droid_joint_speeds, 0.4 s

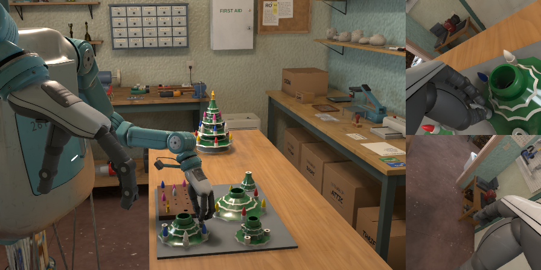R joints 48 67 -17 119 68 -96 33, 429 -371 413, 0 0 -100, 100 0 0, 96, tips 15 -12 123, 21 106 124, 4 106 125. L joints -7 36 -7 106 48 -57 -24, 373 285 52, 0 -1 -100, -83 56 0, 4, tips 15 -38 124, 23 -55 125, 6 -57 125. Torso joints 509. Base. Camera 707 -797 619, -28 92 -28, 96 28 -2

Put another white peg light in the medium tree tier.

[0.00, 0.00, 0.00, 0.00, 0.00, 0.00, 0.00, 0.00, 0.000, 0.000, 0.000, 0.000, 0.000, 0.000, 0.000, 0.000, 0.000, 0.00, -0.01, -0.02, -0.05, 0.00, 0.04, -0.03, 1.00, 0.000, 0.000, 0.000, 0.000, 0.000, 0.000, 0.000, 0.000, 0.000, 0.000, 0.000, 0.000, 0.000]
